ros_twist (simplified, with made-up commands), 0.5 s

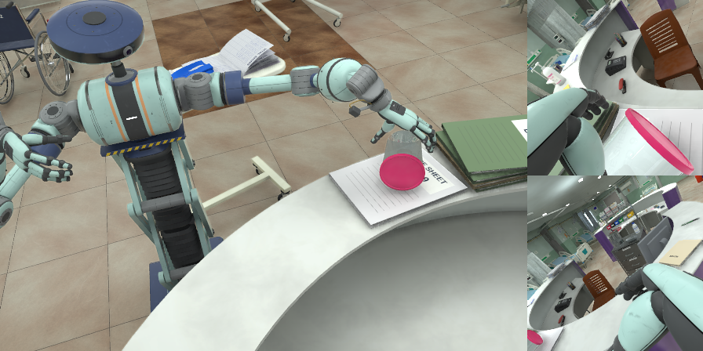R 470 -103 1420, -11 90 -41, 99 10 -4, 96, tips 15 -12 123, 21 106 124, 4 106 125, -13 107 122. L 496 728 1230, -5 10 -99, -60 -80 -5, 96, tips 14 29 114, 21 -122 114, 3 -122 115, -12 -121 113. Camera 1394 244 2011, -76 8 -65, 21 97 -12

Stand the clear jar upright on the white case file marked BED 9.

right_twist: {linear: {x: 0.000, y: 0.000, z: 0.000}, angular: {x: 0.00, y: 0.00, z: 0.00}}
right_gripper: {position: 0.096}
right_thumb: {thumb_x: 0.000, thumb_y: 0.000, thumb_z: 0.000}
right_index: {index_x: 0.000, index_y: 0.000, index_z: 0.000}
right_middle: {middle_x: 0.000, middle_y: 0.000, middle_z: 0.000}
right_ring: {ring_x: 0.000, ring_y: 0.000, ring_z: 0.000}
left_twist: {linear: {x: 0.005, y: 0.004, z: -0.030}, angular: {x: 0.13, y: 0.13, z: 0.28}}
left_gripper: {position: 0.096}
left_thumb: {thumb_x: 0.000, thumb_y: 0.000, thumb_z: 0.000}
left_index: {index_x: 0.000, index_y: -0.001, index_z: -0.002}
left_middle: {middle_x: 0.000, middle_y: 0.000, middle_z: 0.000}
left_ring: {ring_x: 0.000, ring_y: 0.000, ring_z: 0.000}
